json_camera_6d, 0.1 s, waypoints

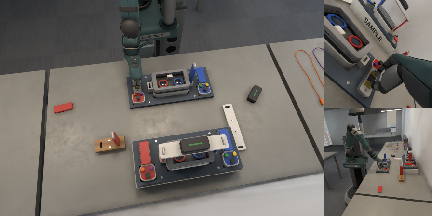R -116 -116 882, -16 43 89, 17 90 -40, 9, tips 16 29 123, 16 61 124, 7 43 73. Base. Camera 826, 3 -39 -92
{"arm": {"position": [-0.116, -0.116, 0.882], "rotation": [0.974, -0.087, 0.211, 0.167, 0.901, -0.401], "gripper": 0.009, "thumb": [0.016, 0.029, 0.123], "index": [0.016, 0.061, 0.124], "middle": [0.007, 0.043, 0.073]}, "base": [0.000, 0.000, 0.000]}

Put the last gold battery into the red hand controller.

{"arm": {"position": [-0.117, -0.115, 0.886], "rotation": [0.975, -0.080, 0.208, 0.159, 0.902, -0.400], "gripper": 0.008, "thumb": [0.016, 0.031, 0.123], "index": [0.016, 0.060, 0.124], "middle": [0.007, 0.043, 0.072]}, "base": [0.000, 0.000, 0.000]}
